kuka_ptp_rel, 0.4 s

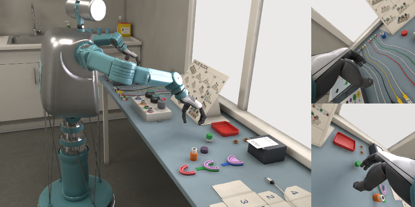R joints 112 81 -121 105 52 -54 69, 500 -489 106, 0 0 -100, 88 -48 0, 52, tips 15 13 124, 24 80 125, 6 81 125. L joints 46 73 -37 132 52 -78 52, 451 310 165, 0 0 -100, -100 0 0, 54, tips 15 -12 124, 24 -81 125, 6 -81 125. Torso joints 284. Base. Camera -183 -1688 716, 35 86 -36, 93 -37 3

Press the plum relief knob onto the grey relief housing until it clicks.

R: PTP_REL {A1 -3.53, A2 0.34, A3 1.43, A4 -17.39, A5 12.07, A6 11.00, A7 -18.76}
L: GRIP(53.9)
